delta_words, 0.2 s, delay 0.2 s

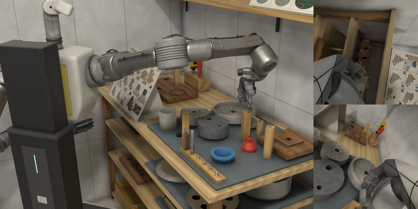R 336 546 1351, 0 100 2, -12 -2 99, 46, tips 14 20 134, 26 82 136, 7 82 136, -11 43 71. L -403 771 1730, 86 -49 -10, -39 -53 -76, 104, tips 9 10 133, 25 -112 135, 6 -113 135, -11 -113 131. Base. Camera 1520, -1 37 93, 100 3 0

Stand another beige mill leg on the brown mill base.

R right 5 down 9 near 8 tipnear 1 open 1t500500500i500500500r500500500 L right 0 tipaway 0t500500500i500500500m500500500
